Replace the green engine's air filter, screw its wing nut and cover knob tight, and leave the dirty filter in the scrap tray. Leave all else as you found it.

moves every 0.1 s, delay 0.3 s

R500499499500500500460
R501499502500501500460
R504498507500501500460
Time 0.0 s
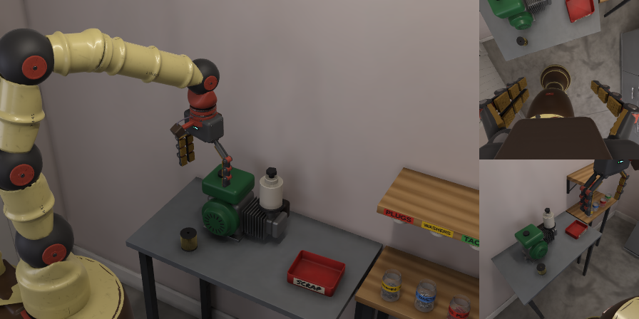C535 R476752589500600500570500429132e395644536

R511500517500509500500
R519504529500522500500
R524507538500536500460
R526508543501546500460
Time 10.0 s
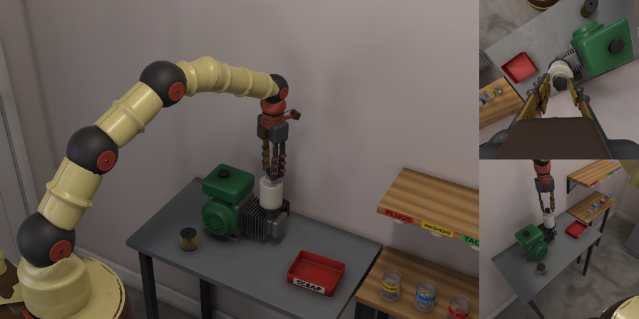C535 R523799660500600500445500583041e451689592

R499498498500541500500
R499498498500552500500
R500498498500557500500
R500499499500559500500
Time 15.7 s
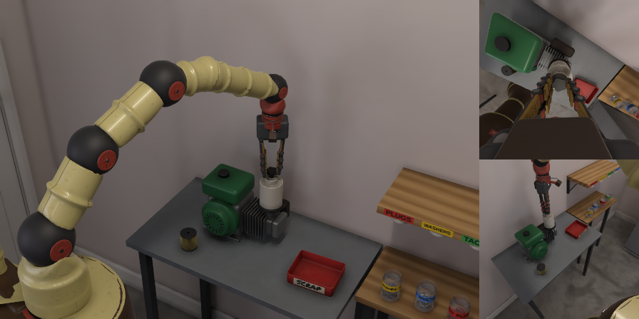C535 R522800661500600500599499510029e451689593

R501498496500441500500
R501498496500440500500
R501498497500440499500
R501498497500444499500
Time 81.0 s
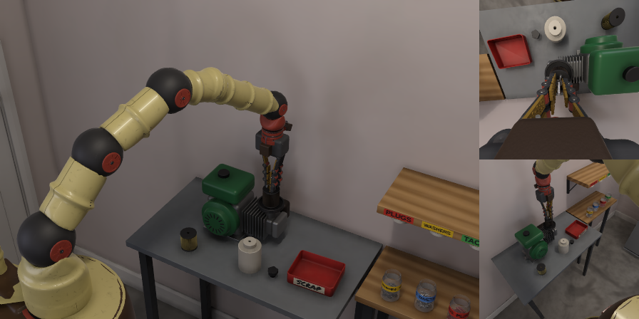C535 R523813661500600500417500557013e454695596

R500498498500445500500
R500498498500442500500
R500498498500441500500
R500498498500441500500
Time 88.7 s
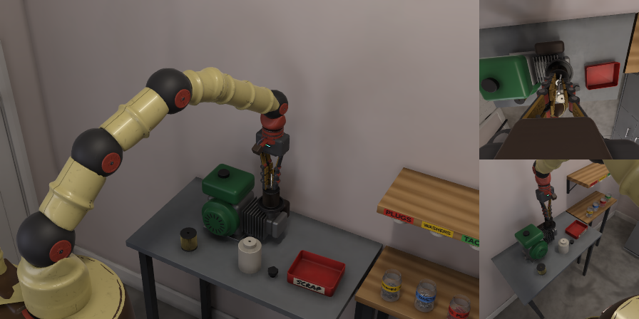C535 R523812661500600499583500444013e454696596

R501497499501463500500
R500496499501454500500
R500496499501449500500
R500495499501448500500
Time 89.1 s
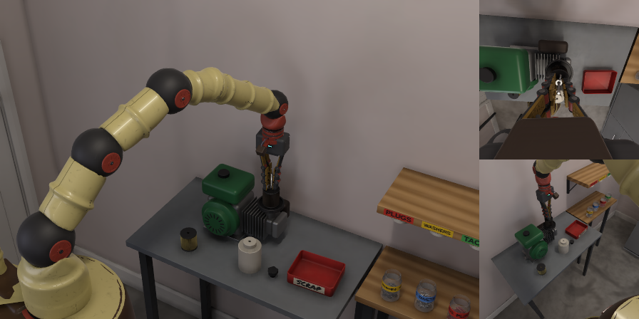C535 R523812661500600499590500457013e454695596

R500494499501448500500
R500494499501448500500
R499494499501448500500
R499494499501448500500
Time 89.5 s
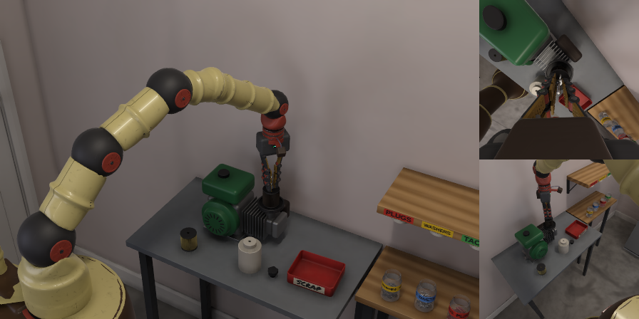C535 R523812661500600500593500537013e454695595

R499494499500451500500
R499494499500457500500
R499494498501470500500
R499498498501486500500
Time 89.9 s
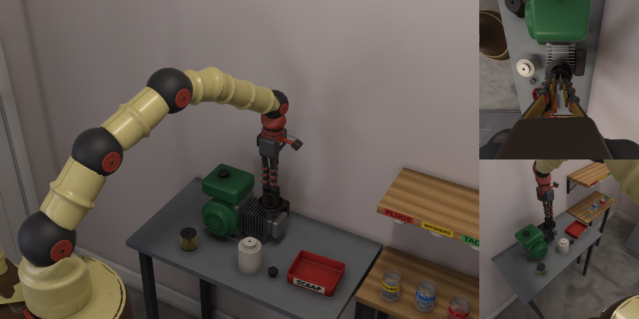C535 R523812661500600500540500591013e454695595

R500501498500497500500
hold
hold
hold
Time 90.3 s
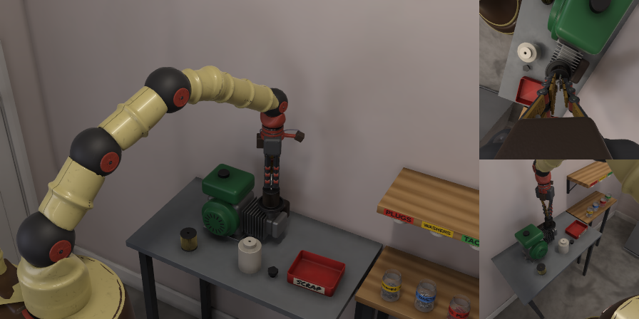C535 R523811661500600500505500600013e454694595

R499491498
R499483498
R500474498
R500469498
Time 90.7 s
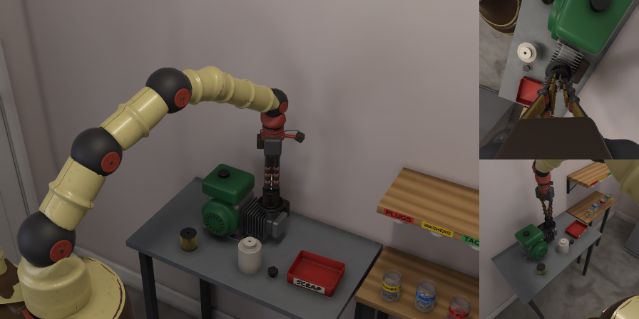C535 R523811661500600500506500600013e454695595

R499467499
R498467498
R491472494500501500500
R481481488500504500500
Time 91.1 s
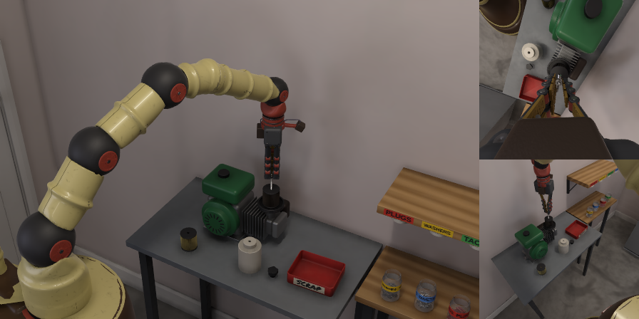C535 R523800661500600500506500600013e452691594

R470500483500508500500
R463519479500511501500
R461533478499513501500
R463539479499514501500
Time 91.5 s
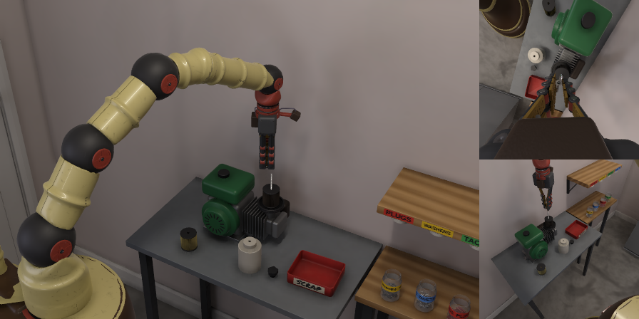C535 R517791658501600500510500599013e447683590

R466544480500515500500
R468545481500515500500
R469546482500515500500
R472548484500515500500
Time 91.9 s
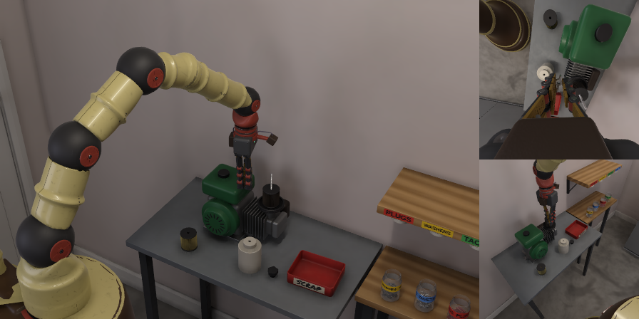C535 R503804650500600500527500596013e441678587

R474551485500514500500
R477552486500514500500
R480553488501515500500
R483554489501514500500
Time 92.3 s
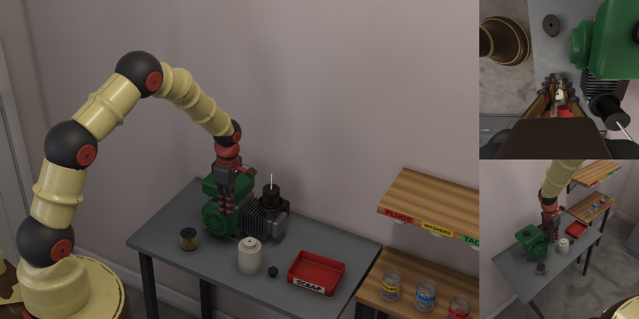C535 R488828643500600499550501586013e439681589

R488552491501512500500
R492548494501509500500
R496538497500505500500
R498526498
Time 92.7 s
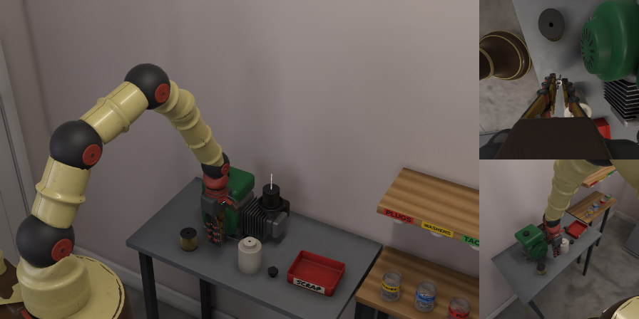C535 R480852638500600499567501574013e442692595

R499514499
R499508498501500499500
R501503499
hold
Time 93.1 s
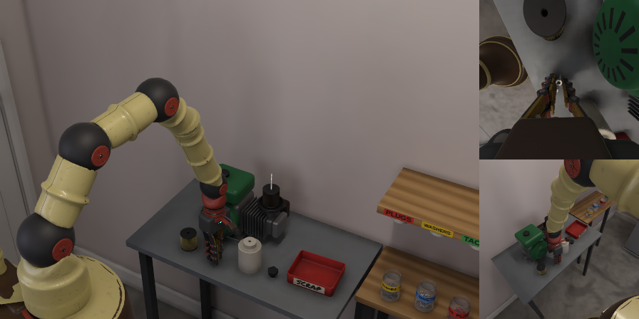C535 R478867638499600499572501569013e446704601

hold
R500502499500500500540
R500502499500500500540
R500502499500500500540
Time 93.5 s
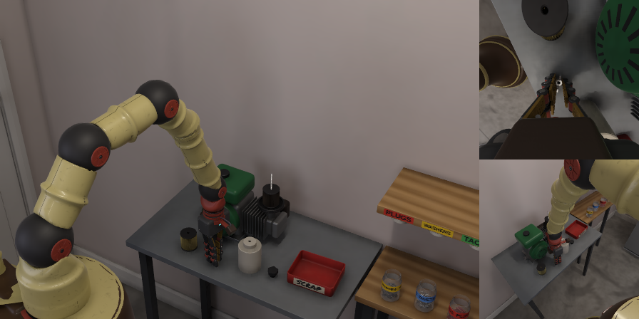C535 R478868638500600500572500569013e447706601

R500502499500500500540
R500502499500500500540
R500501498500500500540
R499500497500500500540
R498500497500500500540
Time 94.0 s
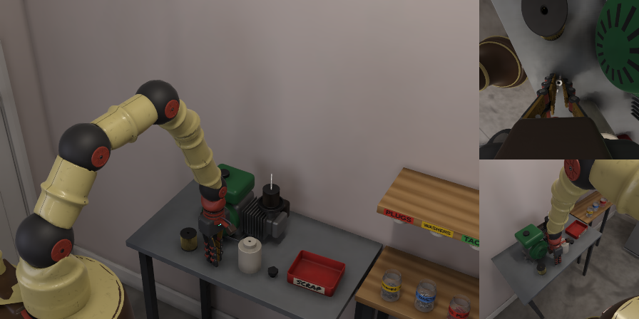C535 R478869638500600500572500569015e447706601

R499500497500500500535
hold
hold
hold
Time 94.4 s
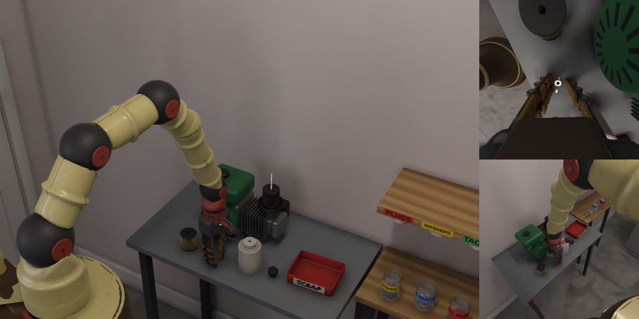C535 R478869638500600500572500569038e447706601

hold
hold
R499496498
R500489499
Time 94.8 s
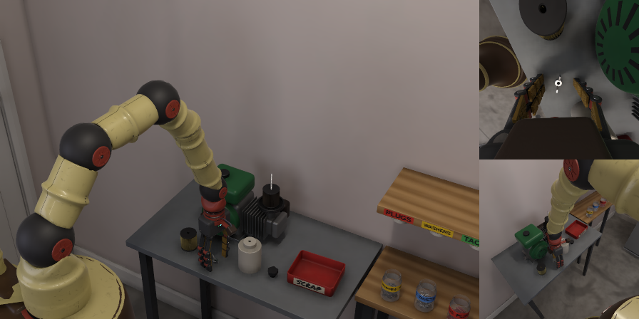C535 R478869638500600500572500569070e447706601

R500476500
R500461499
R500449498
R501441499
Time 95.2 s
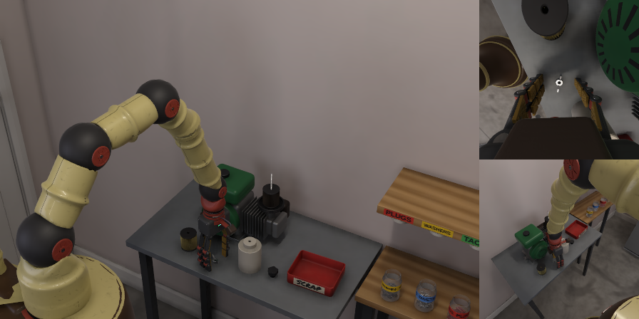C535 R478868638500600500572500569070e446705601

R503438501
R505438502
R508439503
R511439505
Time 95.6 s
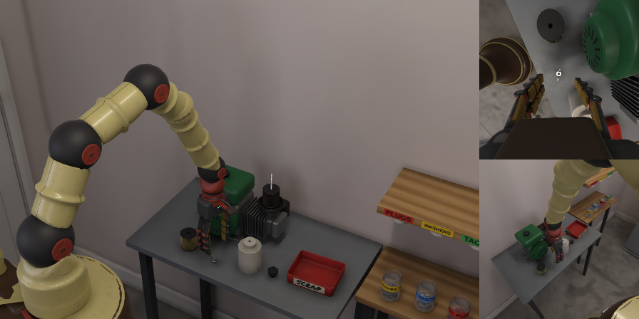C535 R478851638500600500572500569070e441690594

R515440507
R519442509
R525445512
R531449515
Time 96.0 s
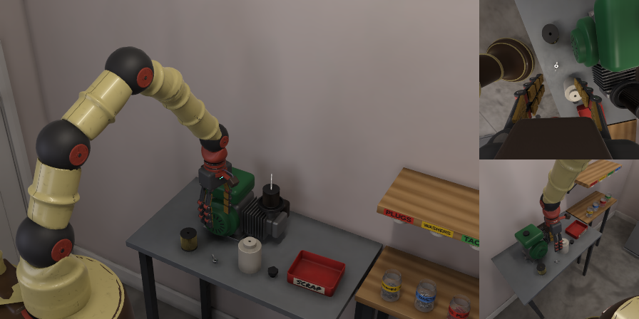C535 R481822639500600500572500569070e434676585

R538458518
R545468522
R549484524
R551502525
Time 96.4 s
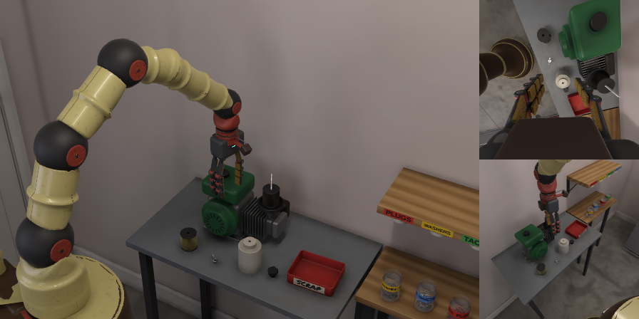C535 R491799645500600500572500569070e433670581

R545523522
R536539517501500499500
R523547510
R510548503
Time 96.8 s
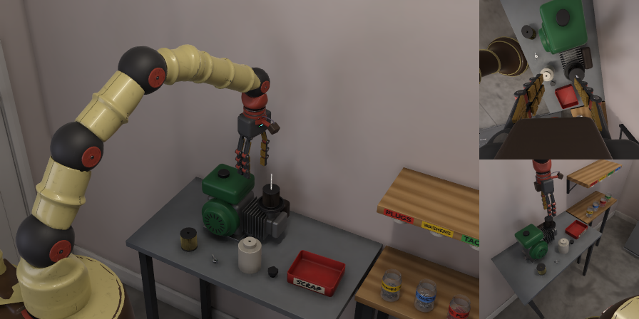C535 R511792655499600499572501569070e444679588

R502540499
R500528498
R500514499
Re507508507
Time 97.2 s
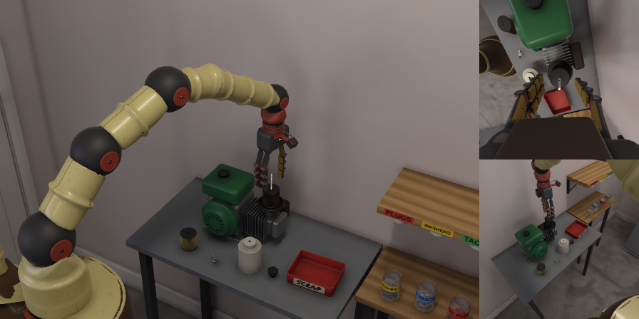C535 R523811661499600499572501569070e454695595

hold
R500499498
hold
R500498498500500500473
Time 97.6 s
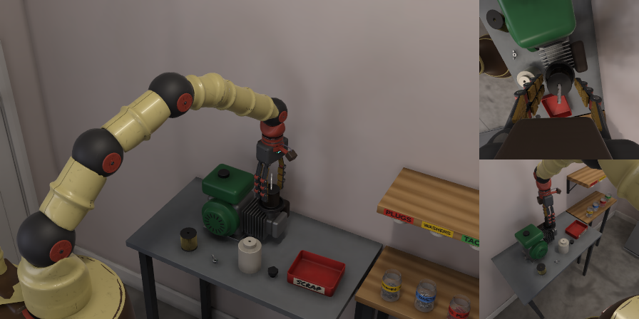C535 R523819661500600500572500569070e455698597

R500498499
hold
hold
hold
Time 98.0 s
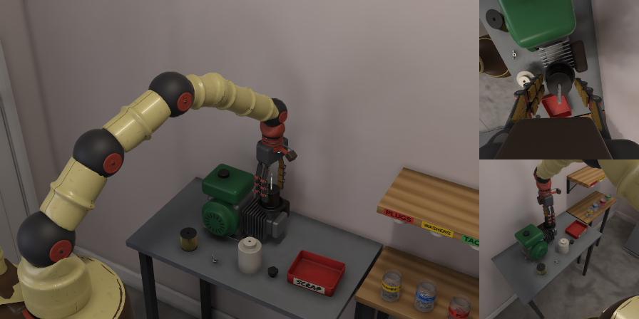C535 R523819661500600500572500569070e455698597

hold
hold
hold
hold
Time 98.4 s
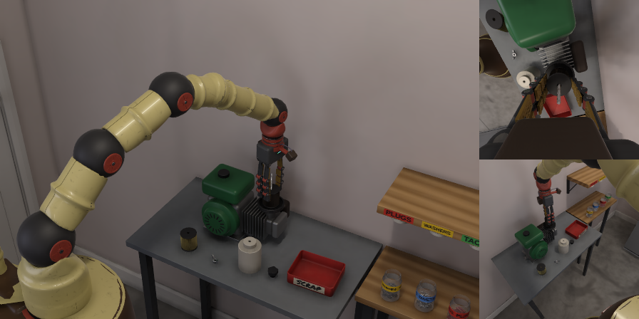C535 R523819661500600500572500569053e455698597

R500498498500500500490
R500494498
R500487498
R499474499
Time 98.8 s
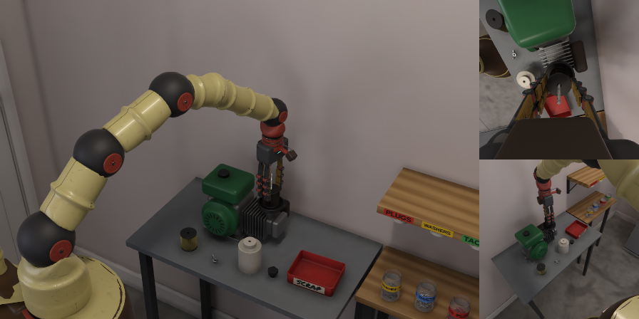C535 R523819661500600500572500569051e455698597

R499462499
R500454499
R500452498
R500452498
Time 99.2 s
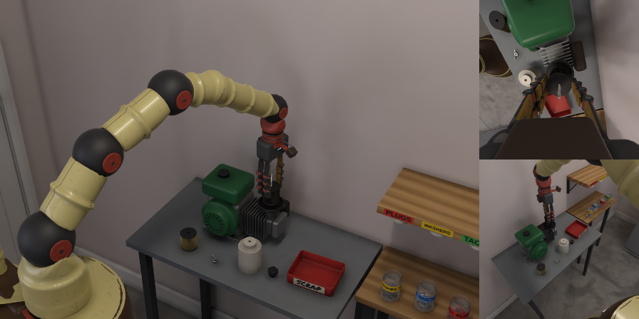C535 R523814661500600500572500569050e454696596

R500453499
R504459494500501500500
R510470486500503500500
R518488475500507501500
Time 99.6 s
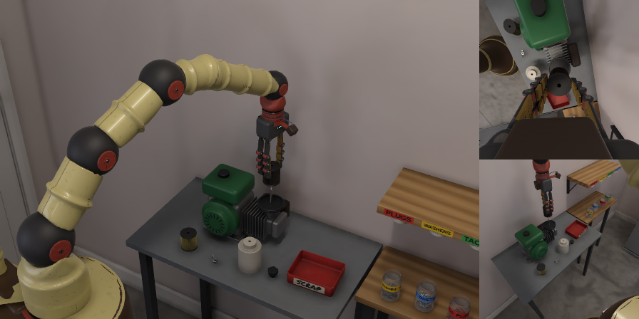C535 R523797661500600500572500569050e451687592

R527511465500512501500
R531529460500515500500
R532538460500517500500
R529540462500517499500
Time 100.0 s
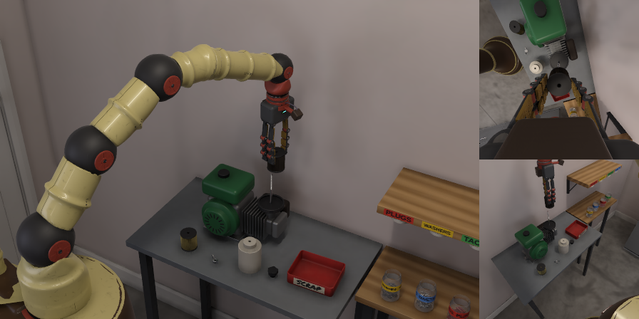C535 R527782656500600500576500565050e451683588

R527543463500517499500
R526545465500517499500
R525547467500518499500
R523550469500518499500
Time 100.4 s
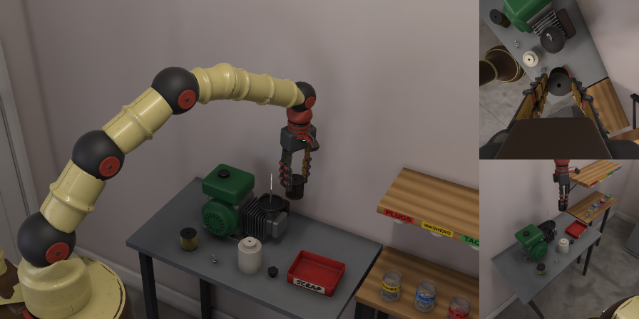C535 R540798639499600500589501545050e460689583

R522552471500517499500
R517552477500513499500
R509551486500507499500
R503541494500503498500
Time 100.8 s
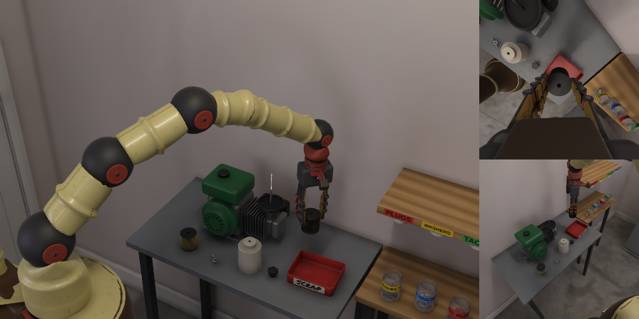C535 R552819625499600500598501520050e471700578

R499528498
R498513500
R498504501
hold
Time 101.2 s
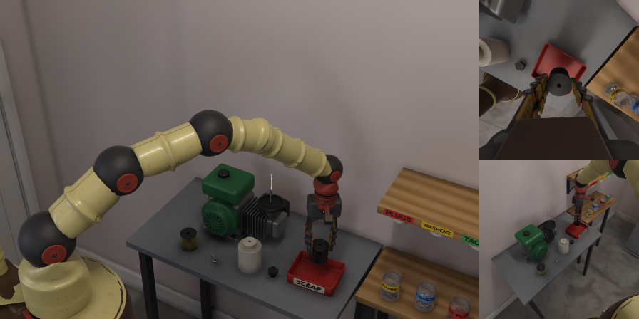C535 R557841618499600500600501507050e478714577

hold
hold
hold
hold
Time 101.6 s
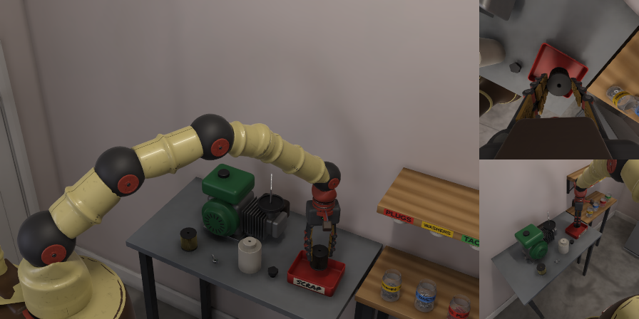C535 R557845618500600500600500507050e479716578

R497498501
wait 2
R498497500
hold
R498498500
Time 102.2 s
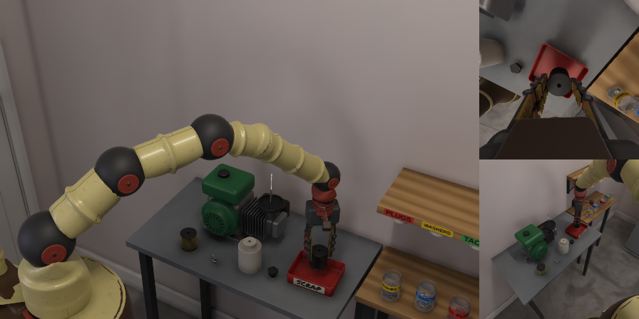C535 R557845618500600500600500507050e478716578

R498502500
R498507500
R499514500
R499521500
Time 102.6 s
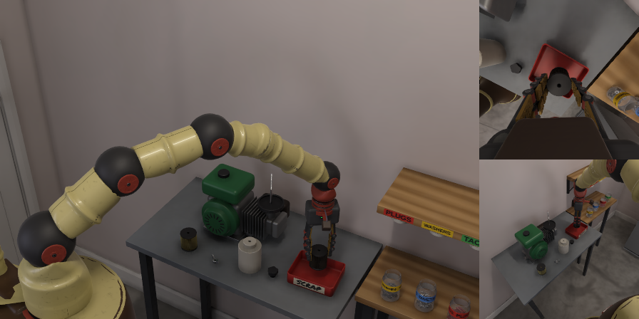C535 R557845618500600500600500507050e478716578

R499521499
R498517499
R498510500
R498507500
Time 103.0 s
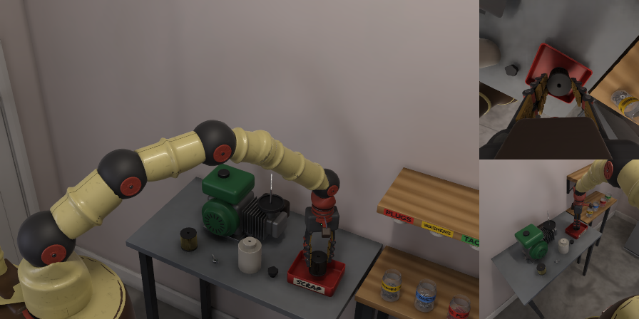C535 R557851618500600500600500507050e480721579

R499503500
hold
hold
R499500500500500500520
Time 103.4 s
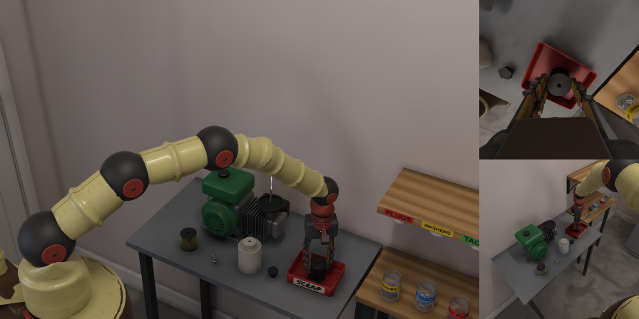C535 R557858618500600500600500507050e481725579

hold
R498500499
hold
R498500499
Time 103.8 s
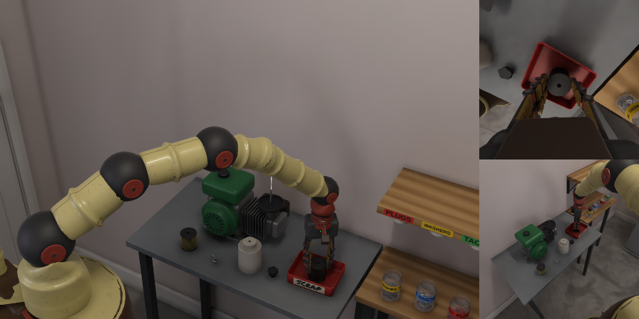C535 R557858618500600500600500507050e481726580

R499498500
hold
hold
R498495500
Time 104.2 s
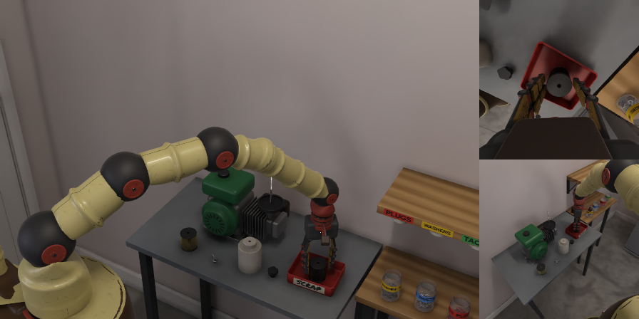C535 R557859618500600500600500507066e481726580

R499489500
R498480500
R496466501
R488457503
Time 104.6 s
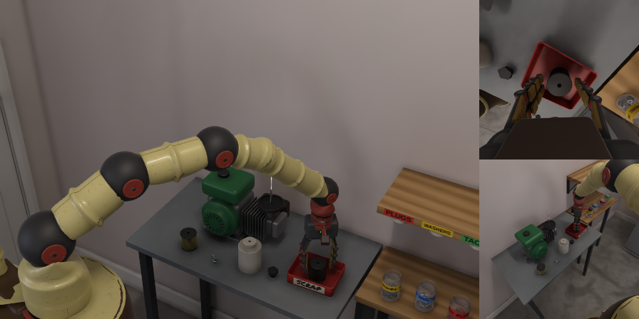C535 R557858618500600500600500507071e481726579

R474454509
R458459514
R449466518
R445473519
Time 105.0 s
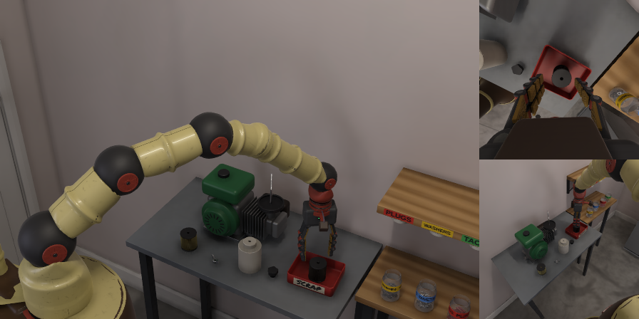C535 R554844619500600500600500507070e478716579

R443479519
R443483519
R441486519
R441488520
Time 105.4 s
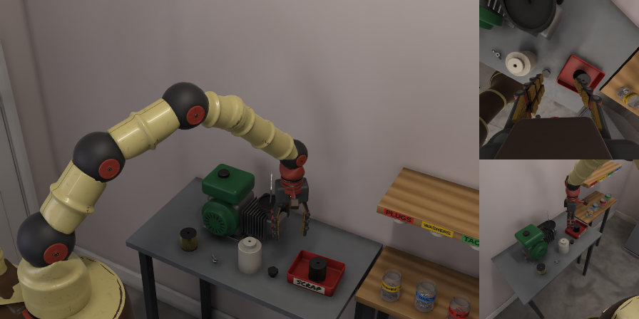C535 R532830627501600500600499507070e464697581

R441492520
R440495520
R440499520
R441502519
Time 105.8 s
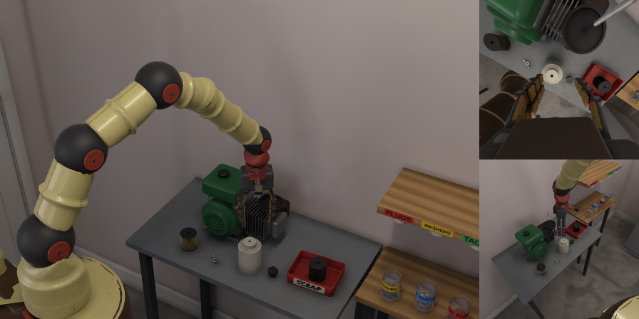C535 R508825636501600500600499507070e450685584

R442507519
R443513518
R446521517
R452529515
